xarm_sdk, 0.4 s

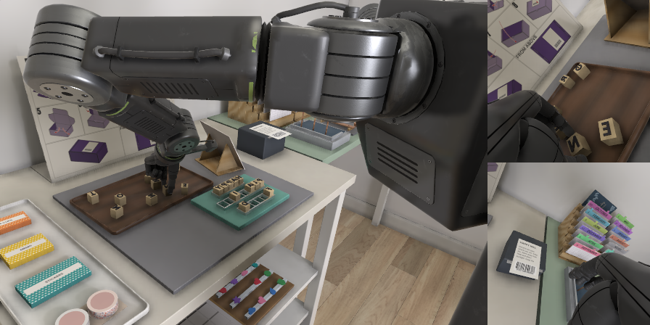R 553 -134 1050, 0 0 -100, 100 0 0, 81, tips 13 -10 103, 18 89 104, 3 90 105, -11 90 102, -24 88 86. L 503 312 838, 0 0 -100, -98 -18 0, 14, tips 12 -21 104, 12 -58 106, 6 -36 62, -8 -34 55, -18 -32 50. Base. Camera -247 459 1275, 82 -37 -43, -37 -92 9
right.set_servo_cartesian([552.6, -134.2, 1050.3, -179.9, 0.1, 89.9])
right.set_gripper_position(850)
right.move_thumb(12.5, -10.3, 103.3)
right.move_index(17.8, 89.0, 104.3)
right.move_middle(3.3, 89.6, 105.3)
right.move_ring(-10.6, 89.9, 102.2)
right.move_little(-23.7, 87.8, 85.8)
left.set_servo_cartesian([502.9, 312.5, 837.9, -180.0, -0.1, -79.9])
left.set_gripper_position(147)
left.move_thumb(12.4, -20.8, 104.2)
left.move_index(12.3, -58.4, 105.6)
left.move_middle(5.7, -36.2, 61.9)
left.move_ring(-8.0, -33.7, 55.3)
left.move_little(-17.9, -32.5, 50.1)
base.move(0.0, 0.0, 0.0)

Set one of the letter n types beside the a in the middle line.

right.set_servo_cartesian([552.6, -134.2, 1050.3, -179.9, 0.0, 89.9])
left.set_servo_cartesian([503.0, 312.3, 835.2, -179.9, -0.2, -79.9])
left.set_gripper_position(100)
left.move_thumb(12.4, -24.8, 104.2)
left.move_index(12.3, -52.4, 105.6)
left.move_middle(5.7, -36.3, 62.0)
left.move_ring(-8.0, -33.6, 54.6)
left.move_little(-17.4, -32.3, 49.6)
base.move(0.0, -0.2, 0.0)
